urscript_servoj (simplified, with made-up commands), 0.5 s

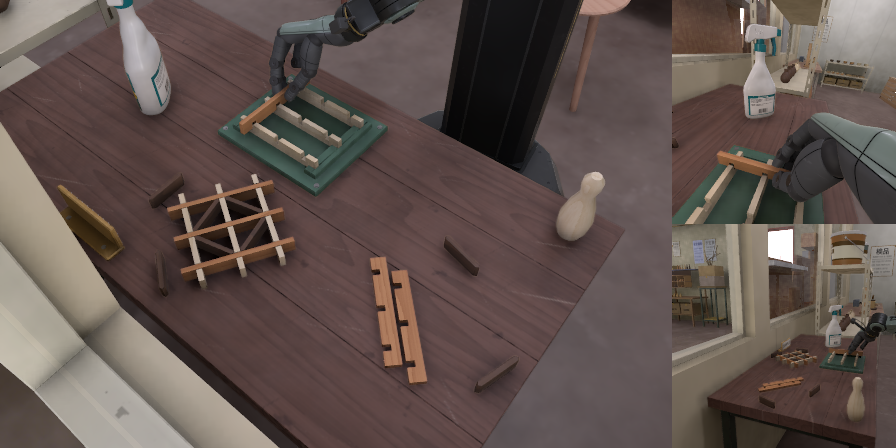R joints 15 -9 104 -41 -68 102, 487 -239 52, 47 -14 -87, -20 -98 5, 2, tips 20 44 148, 31 65 150, 9 65 149, -13 51 67. Torso joints 698. Base. Camera 1151 296 777, -50 -33 -80, -52 85 -2
servoj([0.2630, -0.1507, 1.8070, -0.7220, -1.1942, 1.7831])
rq_move(250)
set_thumb([0.020, 0.044, 0.148])
set_index([0.031, 0.065, 0.150])
set_middle([0.009, 0.065, 0.149])
set_ring([-0.013, 0.051, 0.067])
set_torso([0.698])
set_base([0.000, 0.000, 0.0000])

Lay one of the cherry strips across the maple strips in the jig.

servoj([0.2641, -0.1492, 1.7707, -0.7303, -1.1680, 1.8066])
rq_move(255)
set_thumb([0.023, 0.075, 0.135])
set_index([0.027, 0.047, 0.143])
set_middle([0.006, 0.050, 0.142])
